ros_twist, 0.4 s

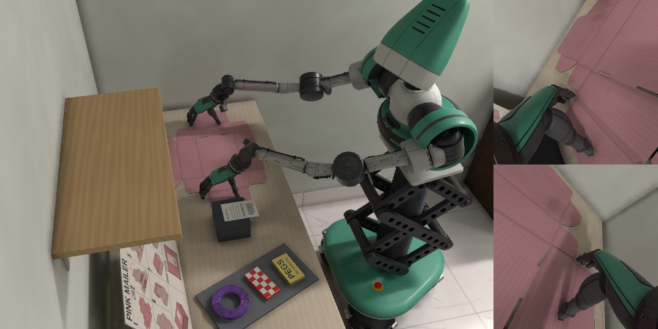R 705 -448 14, -5 -16 -99, 98 -18 -2, 96, tips 15 -12 123, 21 106 124, 5 107 125, -13 107 122, -28 104 102. L 711 -27 14, 3 14 -99, -94 33 2, 96, tips 15 12 123, 21 -106 124, 4 -111 125, -13 -107 122, -28 -104 102. Base. Camera 885 1206 1285, -16 -72 -67, -98 21 0

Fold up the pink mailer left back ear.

right_twist: {linear: {x: -0.149, y: 0.007, z: 0.003}, angular: {x: 0.00, y: 0.00, z: 0.00}}
right_gripper: {position: 0.096}
right_thumb: {thumb_x: 0.000, thumb_y: 0.000, thumb_z: 0.000}
right_index: {index_x: 0.000, index_y: 0.000, index_z: 0.000}
right_middle: {middle_x: -0.002, middle_y: -0.001, middle_z: 0.001}
right_ring: {ring_x: 0.000, ring_y: 0.000, ring_z: 0.000}
right_little: {little_x: 0.000, little_y: 0.000, little_z: 0.000}
left_twist: {linear: {x: -0.151, y: 0.007, z: -0.002}, angular: {x: 0.00, y: 0.00, z: 0.00}}
left_gripper: {position: 0.096}
left_thumb: {thumb_x: 0.000, thumb_y: 0.000, thumb_z: 0.000}
left_index: {index_x: 0.000, index_y: 0.000, index_z: 0.000}
left_middle: {middle_x: 0.001, middle_y: 0.004, middle_z: -0.002}
left_ring: {ring_x: 0.000, ring_y: 0.000, ring_z: 0.000}
left_little: {little_x: 0.000, little_y: 0.000, little_z: 0.000}
cmd_vel: {linear: {x: 0.000, y: 0.000}, angular: {z: 0.000}}
